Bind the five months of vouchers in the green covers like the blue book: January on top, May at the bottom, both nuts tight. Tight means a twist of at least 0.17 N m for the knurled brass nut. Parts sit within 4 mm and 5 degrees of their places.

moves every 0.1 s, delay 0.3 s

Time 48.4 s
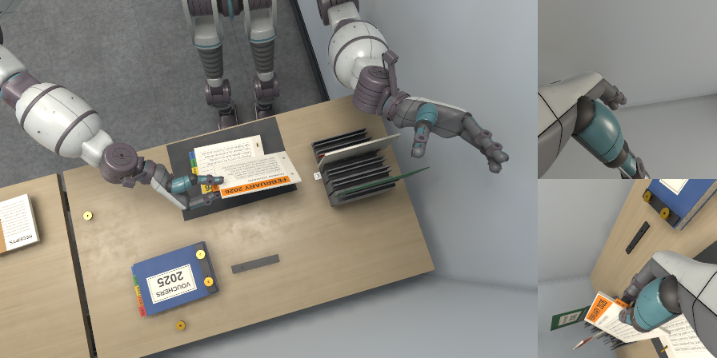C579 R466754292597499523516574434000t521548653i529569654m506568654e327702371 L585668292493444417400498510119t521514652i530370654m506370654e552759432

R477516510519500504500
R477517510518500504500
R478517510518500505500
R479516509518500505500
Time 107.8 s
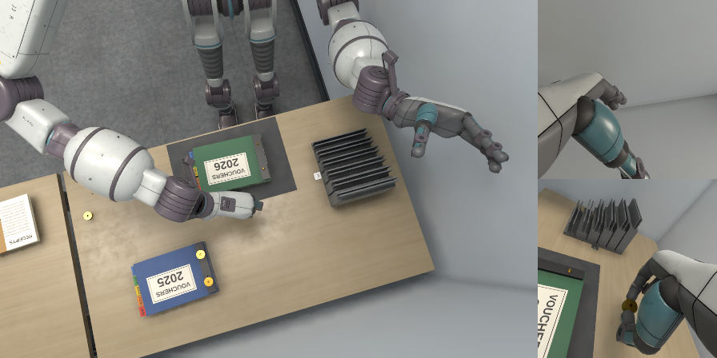C579 R483772281504600499600496496009t524537633i527576635m509556579e357704334 L584668292493444417400498510119t521514652i530370654m506370654e552759432

R519511534500480500500
R519514535500480500500
R519518535501482500500
R517519531501485500500
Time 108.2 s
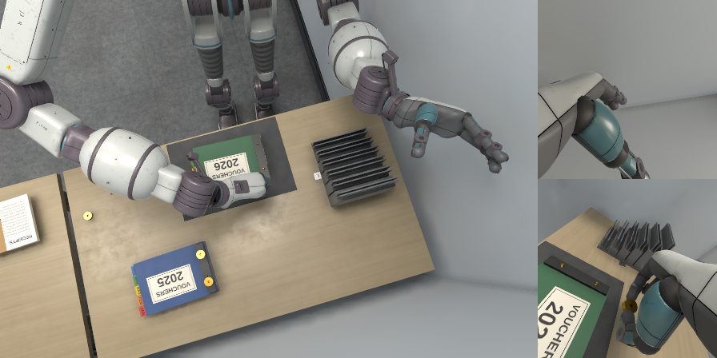C579 R490775294504600500597496524009t524537633i527576635m509556579e363706331 L584668292493444417400498510119t521514652i530370654m506370654e552759432

R514516524500489500500
R509511516500492500500
R504505508
R501503503
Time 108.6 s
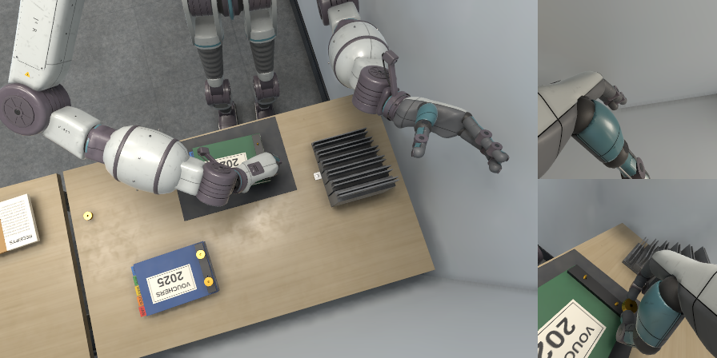C579 R497783307504600501589496545009t524537633i527576635m509556579e371711330 L585668292493444417400498510119t521514652i530370654m506370654e552759432

hold
hold
Rt502506498i500495499
hold
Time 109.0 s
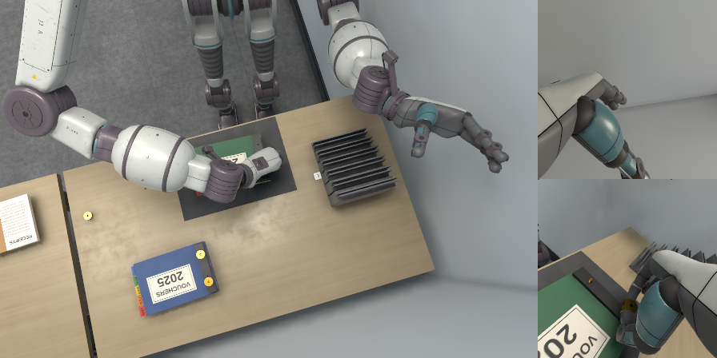C579 R498784309504600501587496548009t524537633i527576635m509556579e372712330 L584668292493444417400498510119t521514652i530370654m506370654e552759432

R500499500
hold
R500499500
hold
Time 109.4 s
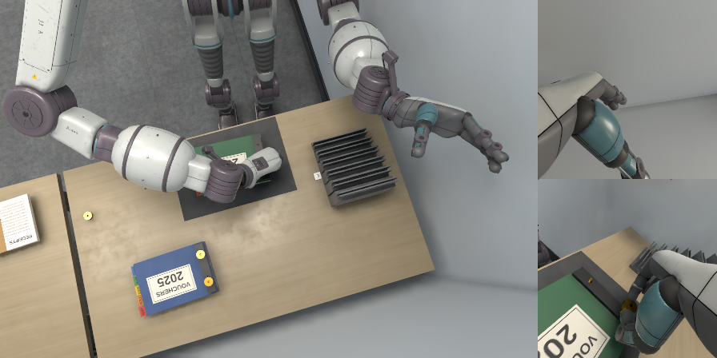C579 R498784309504600501587496548008t525537633i526576636m509556579e372712330 L585668292493444417400498510119t521514652i530370654m506370654e552759432

hold
R499503500
R499506500
R499506500
R500504500
R500503500
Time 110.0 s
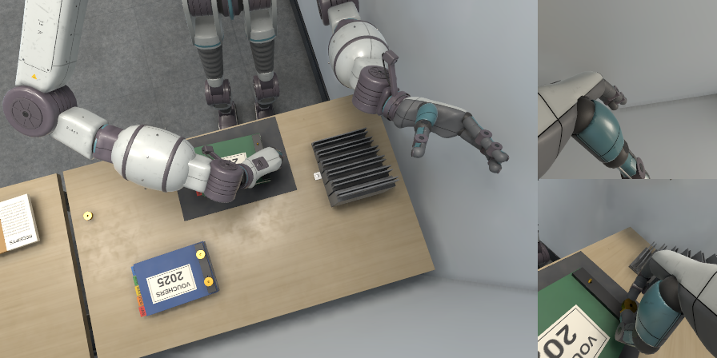C579 R498784309504600501587496548008t526537633i526576636m509556579e372712330 L585668292493444417400498510119t521514652i530370654m506370654e552759432

R500503500
R500503500t500505498i501494497
R500503500
hold
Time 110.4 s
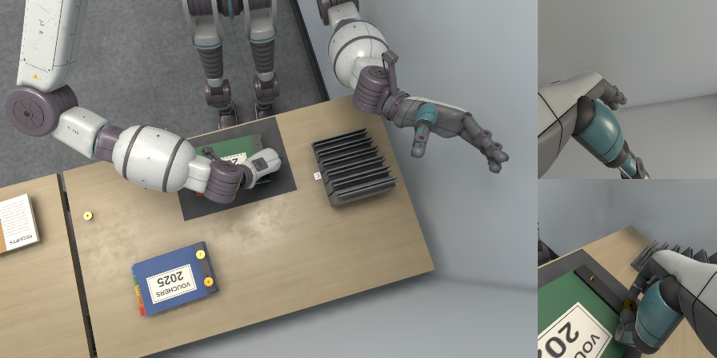C579 R498786309504600501587496548008t526537633i526576636m509556579e372713331 L584668292493444417400498510119t521514652i530370654m506370654e552759432

R500501500
hold
hold
R500500500500502500500t500502499i501497499e498497499
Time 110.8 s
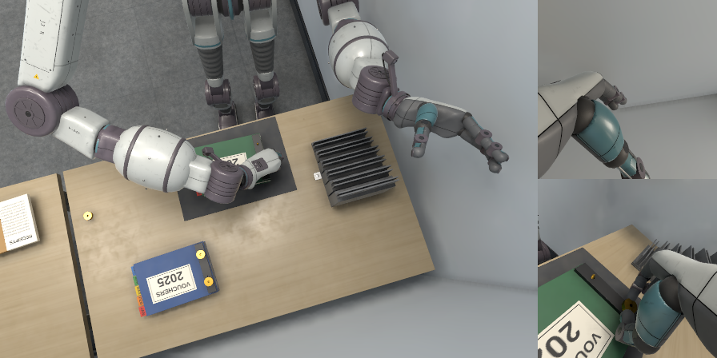C579 R498787309504600501587496548008t525537633i526576636m509556579e372713331 L584668292493444417400498510119t521514652i530370654m506370654e552759432

R499500501500506500500t501500500i500499500
R499500501500515500500t500501500
R499499501500526500500t500501500i500499500
R499499501500534500500
R499499501500537499500
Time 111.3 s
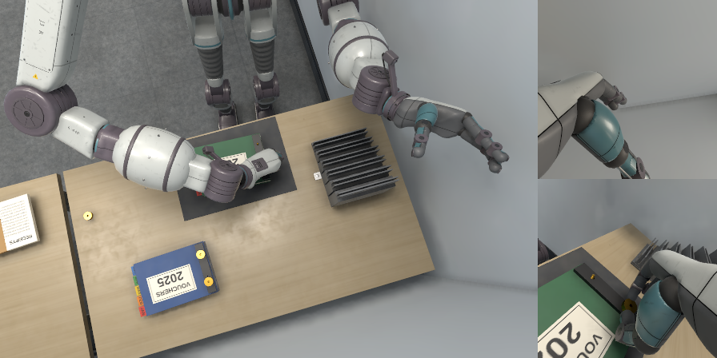C579 R498788309504600501589496545009t525536633i527576636m509556579e371713331 L585668292493444417400498510119t521514652i530370654m506370654e552759432

R499499500500539499500t501502499i500499499
R500499500500540499500
R500499500499541499500t501503499i500498499
R500499500499545500500
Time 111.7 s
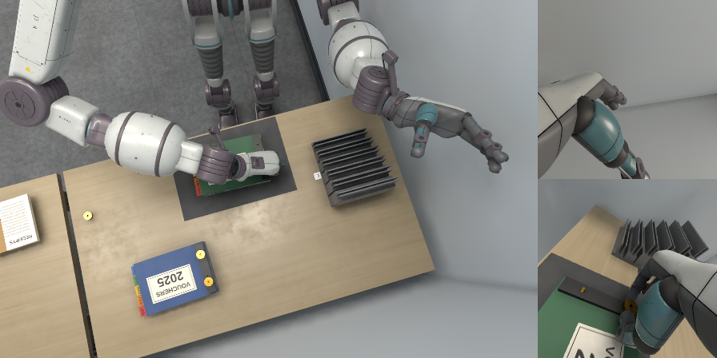C579 R497788309503600500600497504010t525536634i526577636m509556579e364716339 L584668292493444417400498510119t521514652i530370654m506370654e552759433

R500498499499549500500
R499498499499552500500t501504499i500498499
R499498499498553500500
R500499499498554501500t501505498e559544552
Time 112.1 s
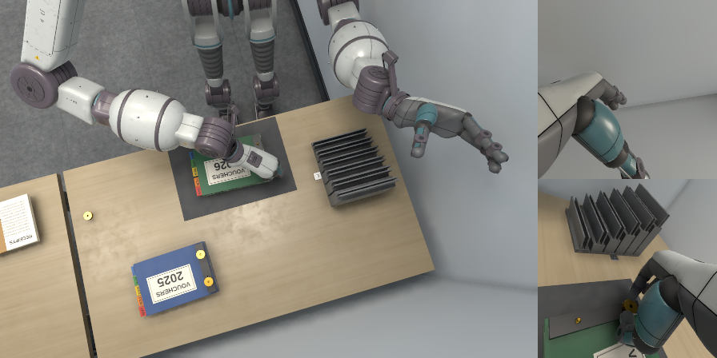C579 R497788309503600499581497441010t525536634i526576636m509556579e366736363 L584668292493444417400498510119t521514652i530370654m506370654e552759433

R500499499499554501500
R499498499499554502500t501506498i500498499e575531537
R499499501500554502500t501506497
R499499501500549502500e574515523
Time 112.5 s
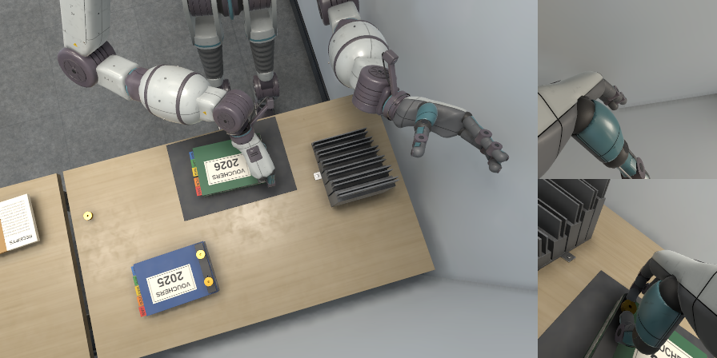C579 R497788309503600497520496402010t525536634i526576636m509556579e388753384 L584668292493444418400498510119t521514652i530370654m506370654e552759432

R499499501500541502500t501505497
R499499501500528502500t501501498i500502499
R499500502500514502500t501498499i500504498
R499499501500496501500e493500495
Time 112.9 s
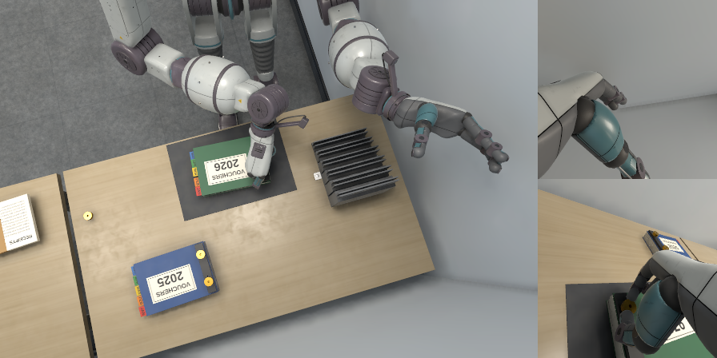C579 R496788310501600497458497409009t525537633i526576636m509556579e410760394 L585668292493444417400498510119t521514652i530370654m506370654e552759432

R499499499500479501500t500497499i500503499e467498489
R499500498499463501500t499498500i499501501m500500501
R500500498499451500500t498499501i499502501m500499506e427486477
R500501499500444500500m500498509
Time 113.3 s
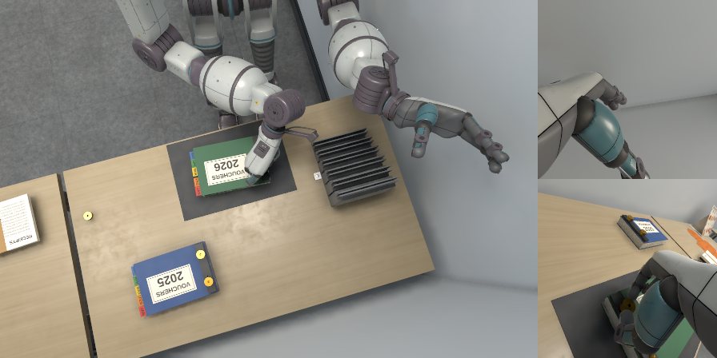C579 R496788310499600497439497421012t526535632i526580634m509556579e420761396 L585668292493444417400498510119t521514652i530370654m506370654e552759432

R500499499500441499500i500501500m500498509e418468459
R501500500501441499500m500500507
R501500500501441499500m500500505e432451444
R502499500501443498500
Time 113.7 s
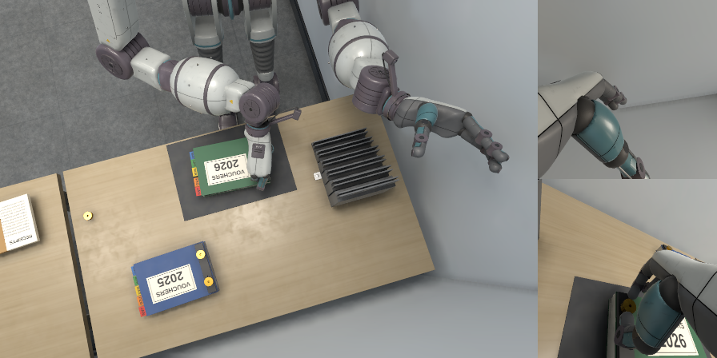C579 R496788309499600495497495400014t525534633i526582635m509555584e394756387 L584668292493444418400498510119t521514652i530370654m506370654e552759432

R501499500501447498500
R501500500502451499500
R500500500502455499500m500500501
R500499499502458499500
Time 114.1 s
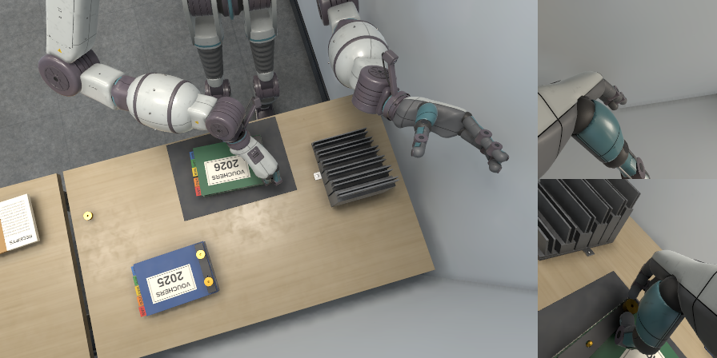C579 R497788309501600495571496430014t524534633i526582635m509554592e368738365 L584668292493444418400498510119t521514652i530370654m506370654e552759432

R501500500502460499500
R501499500502460499500e516473462
R501499500502459500500
R502499500502457500500
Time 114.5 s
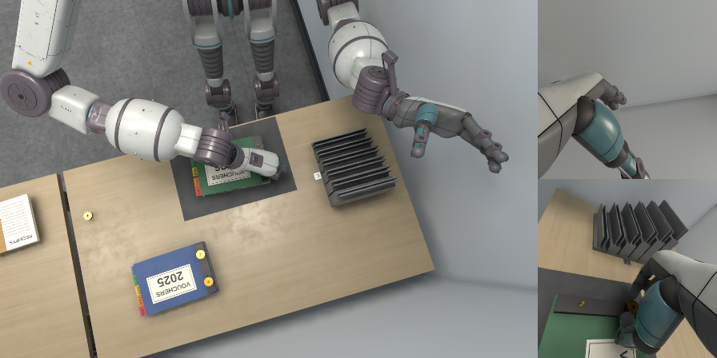C579 R497788309503600497600497494014t524534633i526582635m509554593e363715339 L584668292493444417400498510119t521514652i530370654m506370654e552759432

R502499501501453501500
R502500502501451501500t500502500i500498500
R502499501501455501500t500505500i501495500
R501499501501469501500t499500500
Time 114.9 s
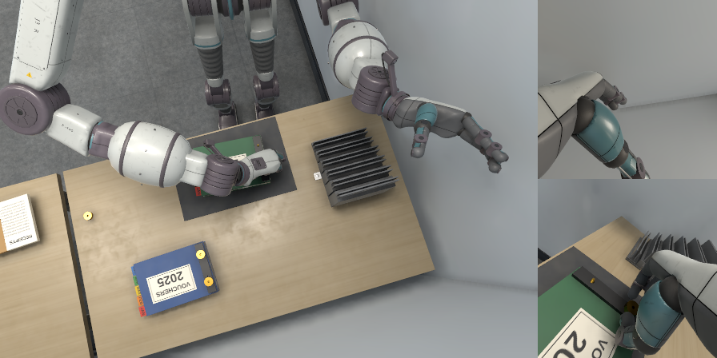C579 R497788309504600500590497543014t524534633i526582635m509554593e371710329 L584668292493444417400498510119t521514652i530370654m506370654e552759432

R501499502501497501500t499501500i500500499
R500499502501523500500t500507497i501496497m500500497
R498499502501541500500t501516494i502489494m500499496e461504521
R499499502500548499500t502523489i503482491
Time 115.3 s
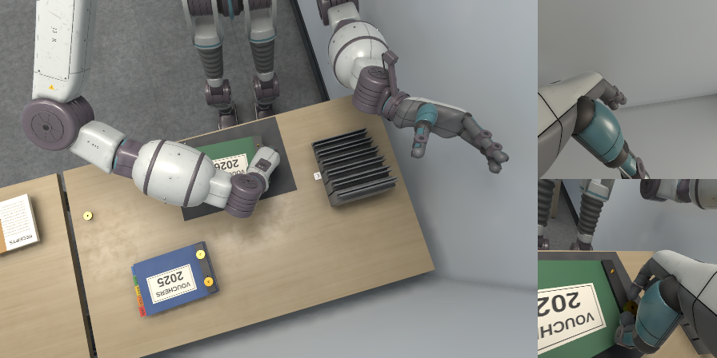C579 R498788309503600502550497587012t525534634i527578635m509554593e385709321 L585668291493444417400498510119t521514652i530370654m506370654e552759432

R500498501500547499500t502519491i502486493m500500496
R500498501500542498500t502519492i503484493m500500496
R500498501500539499500t502518493m500500496
R500498501500539499500t502516493i503485494m500500496
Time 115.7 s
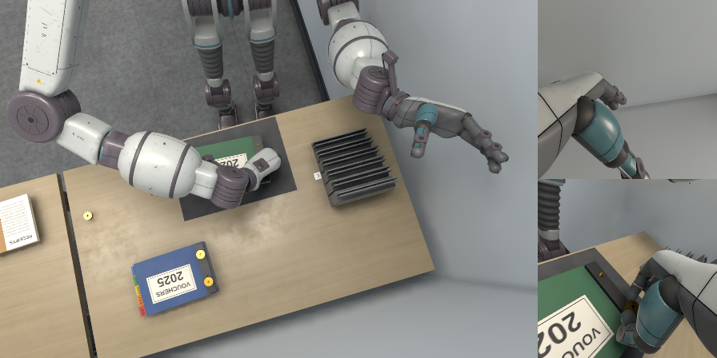C579 R497788309502600501585497553006t524538632i527576633m509553590e374710327 L584668292493444417400498510119t521514652i530370654m506370654e552759433

R500499501499539499500t502514494i502487494m500500496
R500499500499539499500t501511495i501490495m500500496
R500499500499542500500t501509496i501492496m500500496
R500498500499546500500t501507497i501493497m500501497
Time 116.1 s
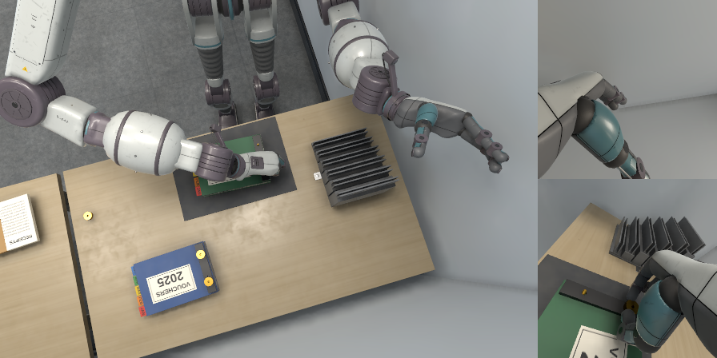C579 R497788309503600500600497492006t524539633i527576634m509554584e362717342 L585668292493444417400498510119t521514652i530370654m506370654e552759433

R500498499499551500500t501506497i501494497
R499498499499555499500t501505497i501495497m500502499e540554559
R499498499499558500500t500505498i501496498
R499498500499559500500t500504498e567546550
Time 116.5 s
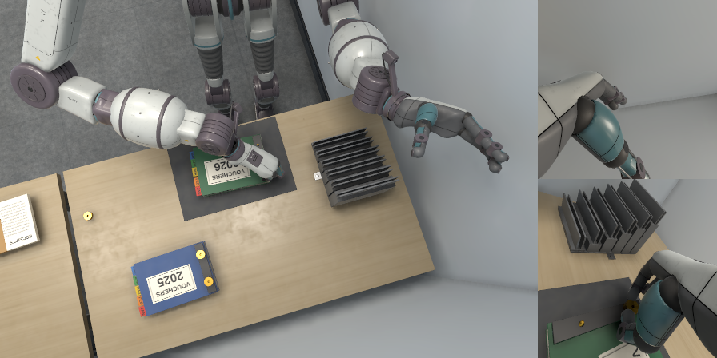C579 R497788309503600498582497443006t524539633i526577634m509554580e364730357 L585668292493444417400498510119t521514652i530370654m506370654e552759433

R499497500499559501500i501495498
R498498501499559501500t501505497e582529536
R498498502500553502500t501507497i501492497
R499498503500544502500i501493497
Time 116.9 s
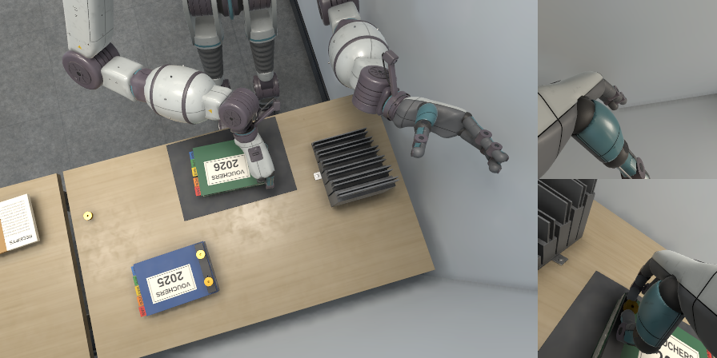C579 R497788309503600497517497402008t524538633i527577634m509556579e384751379 L584668292493444417400498510119t521514652i530370654m506370654e552759432

R499499502500530502500t500503499i500497499e545505510
R499499502500515501500t499500500i500501500
R498498500500505501500
Rt500500499i500502500
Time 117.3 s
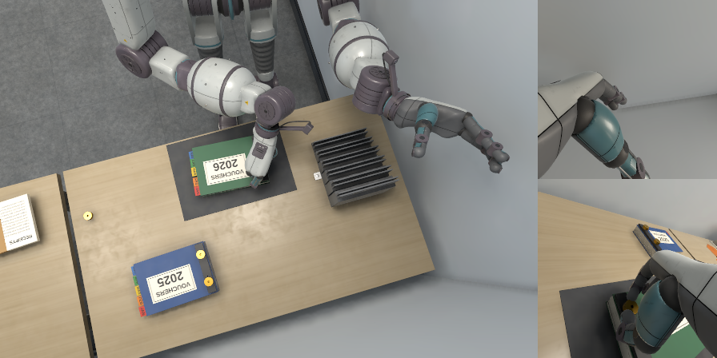C579 R496788309500600497447497415008t524538633i527576634m509556579e414760392 L585668292493444417400498510119t521514652i530370654m506370654e552759432

Rt500500499
Rt500499499i500502500
Rt500498500i500503500
R500500500t500497500
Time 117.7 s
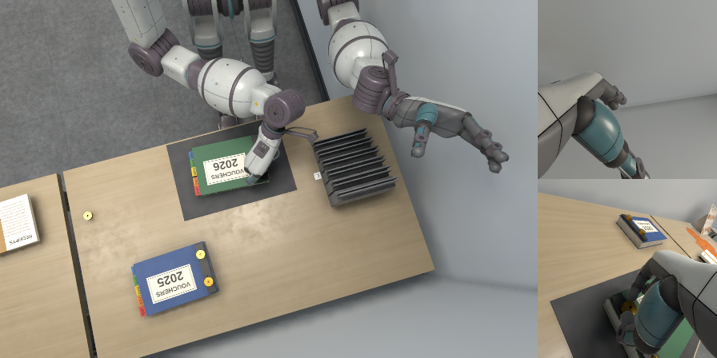C579 R496788310498600497436497423010t524536634i527577634m509556579e419760393 L584668292493444417400498510119t521514652i530370654m506370654e552759432

R500501501500502500500
R499502502500503500500t500499500m500499503
R500501501500493500500t500501500i499501500m500499508
R500500500500479501500m500498509
R499500498500464501500m500499509e447492483
